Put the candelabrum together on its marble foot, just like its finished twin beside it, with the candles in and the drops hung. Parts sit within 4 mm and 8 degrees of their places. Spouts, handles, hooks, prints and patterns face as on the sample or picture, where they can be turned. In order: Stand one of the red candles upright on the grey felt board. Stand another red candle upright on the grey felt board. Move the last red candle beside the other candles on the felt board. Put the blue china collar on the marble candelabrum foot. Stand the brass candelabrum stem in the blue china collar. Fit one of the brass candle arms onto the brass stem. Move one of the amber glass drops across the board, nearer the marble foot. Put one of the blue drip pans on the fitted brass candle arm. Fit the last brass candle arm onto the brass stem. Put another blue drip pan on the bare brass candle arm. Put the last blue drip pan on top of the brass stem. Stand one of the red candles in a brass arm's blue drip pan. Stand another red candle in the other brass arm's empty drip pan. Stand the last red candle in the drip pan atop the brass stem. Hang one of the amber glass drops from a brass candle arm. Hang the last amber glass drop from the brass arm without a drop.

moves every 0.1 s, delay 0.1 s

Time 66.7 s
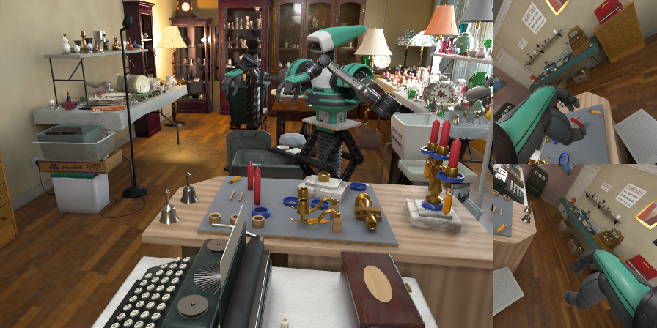C518 R476566757481596482430474434040t515519624i524574625m506574626r490540565l479539560e519559861 L542560657475597494594525522040t515481625i524426626m506425625r490460566l478461560e650566656

hold
hold
hold
hold
L502501502
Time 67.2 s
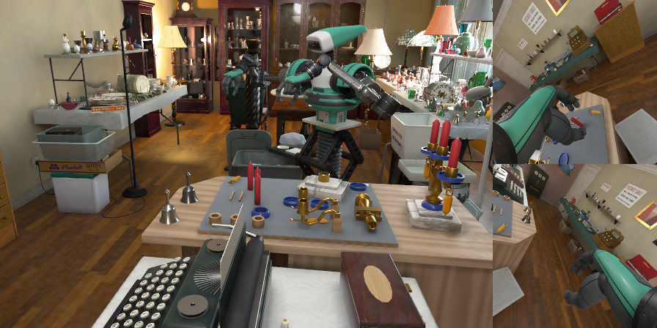C518 R476566757481596482430474434040t515519624i524574625m506574626r490540565l479539560e519559861 L542560657475597494594525522040t515481625i524426626m506425625r490460566l478461560e650566656

R502501501 B504506493
B511517481
B518530466
B525540456
B529546449
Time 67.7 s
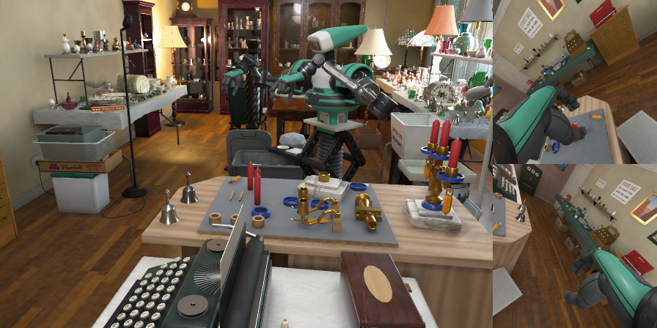C518 R475566759479596483425473439040t515519624i524574625m506574626r490540565l479539560e524559859 L533560654475597495595526515040t515481625i524426626m506425625r490460566l478461560e643566646

B531548446
B530545448
B525539455
L496499503 B518529466
R493503502 B512518478
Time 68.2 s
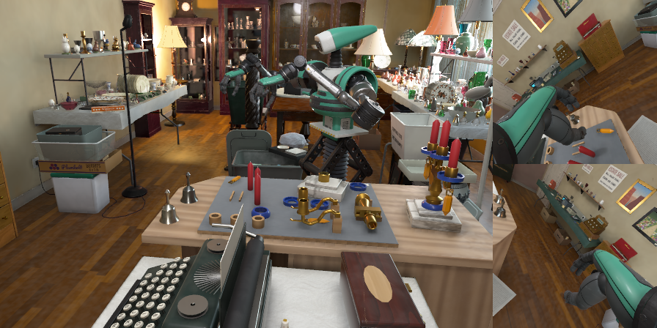C518 R475565754476596488415473454040t515519624i524574625m506574626r490540565l479539560e539559844 L513560641474597501597526497040t515481625i524426626m506425625r490460566l478461560e615566614

hold
hold
hold
hold
hold
